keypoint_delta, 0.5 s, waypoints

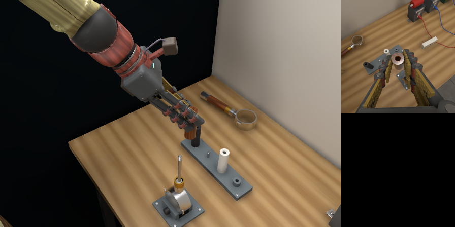R 44 511 536, 63 77 3, 5 0 -100, 25. Base. Camera 805, 0 69 73, 100 0 0

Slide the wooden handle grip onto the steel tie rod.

R475498458502500484496499494 B500500500
